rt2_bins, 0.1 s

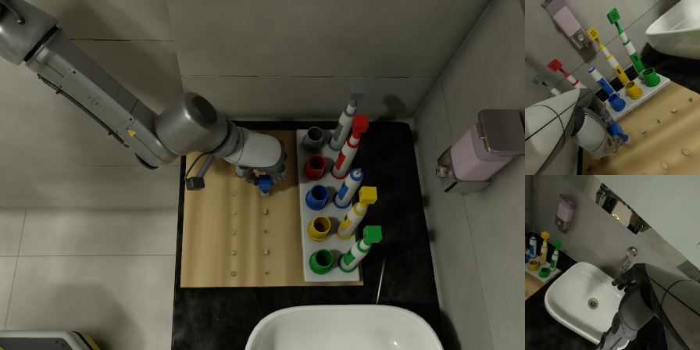R 617 60 389, 0 0 -100, 100 0 0, 104, tips 9 -10 133, 25 112 135, 7 113 135, -11 113 131. L 665 484 78, 9 0 -100, -100 -1 -9, 6, tips 16 -35 133, 17 -67 135, 7 -48 68, -11 -47 60. Camera 622 135 926, 4 39 -92, 100 0 5

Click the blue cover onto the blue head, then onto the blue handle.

0 128 128 128 128 128 128 0 128 128 128 128 128 128 128 128 128 128 128 128 128 128 131 128 128 128 255 128 128 128 128 128 128 128 128 128 128 128 128
